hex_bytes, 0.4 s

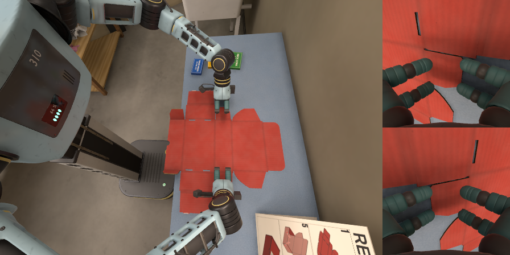R 32 679 66, 3 91 42, 5 -42 91, 31, tips 19 -24 109, 19 24 109, -19 24 109, -19 -24 109. L 50 678 360, -2 91 -42, 6 42 91, 31, tips 19 23 109, 19 -24 109, -19 -24 109, -19 22 108. Base. Camera 682, -11 91 39, 99 12 0

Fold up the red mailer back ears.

7E98428228048117EBB278008008008008008008008008008008008007F07C3819800800800B6C800800800800800800800800800800804800800800800
